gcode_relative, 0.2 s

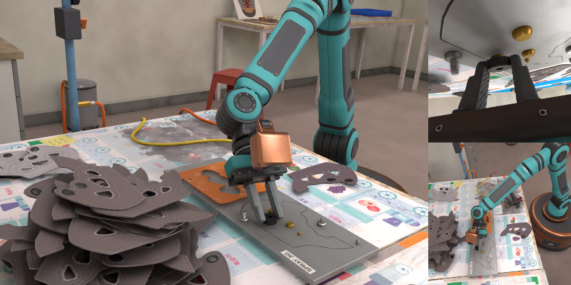R 905 152 34, 41 60 -69, -82 57 0, 27. Base. Camera 1594 471 464, -78 -51 -36, -56 83 4

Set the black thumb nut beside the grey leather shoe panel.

G91 G1 X-3.8 Y0.9 Z26.4 A0.0 B0.0 C0.0 S0.1
